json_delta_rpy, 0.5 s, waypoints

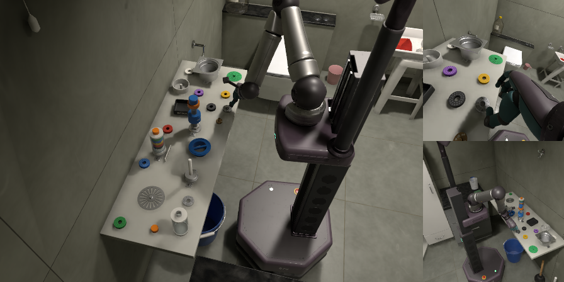R 340 -259 884, 39 -6 -92, -16 -99 0, 34, tips 16 13 110, 15 81 110, 6 43 74, -10 40 66, -21 39 60. Base. Camera 285 961 2070, 8 -63 -77, -99 -12 0

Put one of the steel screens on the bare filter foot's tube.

{"arm": {"position": {"x": 1.3, "y": 5.8, "z": -15.1}, "rotation": {"roll": -0.3, "pitch": -1.5, "yaw": -1.0}, "thumb": {"thumb_x": 0.0, "thumb_y": -0.3, "thumb_z": -0.1}, "index": {"index_x": 0.0, "index_y": 0.2, "index_z": -0.1}, "middle": {"middle_x": 0.0, "middle_y": 0.0, "middle_z": -0.1}, "ring": {"ring_x": 0.0, "ring_y": 0.2, "ring_z": 0.0}, "little": {"little_x": 0.2, "little_y": 0.0, "little_z": 0.0}}, "base": {"forward": -0.1, "left": 0.1, "turn_left": 0.0}}
